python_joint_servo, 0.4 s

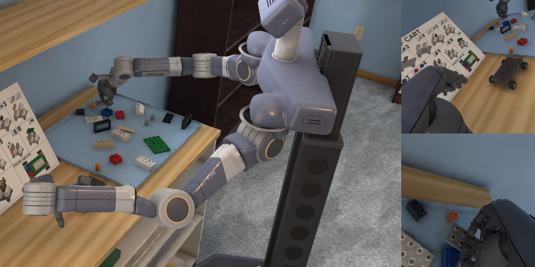R joints 50 67 -82 69 28 -78 77, 607 -419 46, 2 -3 -100, 57 -82 3, 7, tips 17 31 107, 18 62 108, 6 44 64, -10 42 57, -22 41 52. L joints 41 73 -36 33 89 -101 -67, 583 336 170, -11 -33 -94, -50 83 -24, 96, tips 15 12 123, 21 -106 124, 4 -106 125, -13 -107 122, -28 -104 102. Torso joints 488. Base. Camera 258 1388 1098, -1 -85 -53, -99 -5 11
right.servo_j([0.875, 1.172, -1.432, 1.197, 0.489, -1.359, 1.344])
right.gripper.move(0.007)
right.move_thumb(0.017, 0.031, 0.107)
right.move_index(0.018, 0.062, 0.108)
right.move_middle(0.006, 0.044, 0.064)
right.move_ring(-0.010, 0.042, 0.057)
right.move_little(-0.022, 0.041, 0.052)
left.servo_j([0.722, 1.276, -0.634, 0.574, 1.555, -1.771, -1.175])
left.gripper.move(0.096)
left.move_thumb(0.015, 0.012, 0.123)
left.move_index(0.021, -0.106, 0.124)
left.move_middle(0.004, -0.106, 0.125)
left.move_ring(-0.013, -0.107, 0.122)
left.move_little(-0.028, -0.104, 0.102)
torso.move(0.488)
base.move(0.000, 0.000, 0.000)

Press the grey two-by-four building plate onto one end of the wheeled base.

right.servo_j([0.800, 1.190, -1.461, 1.220, 0.553, -1.230, 1.173])
right.gripper.move(0.000)
right.move_thumb(0.018, 0.036, 0.105)
right.move_index(0.018, 0.058, 0.106)
right.move_little(-0.021, 0.041, 0.052)
left.servo_j([0.723, 1.277, -0.634, 0.575, 1.555, -1.772, -1.174])
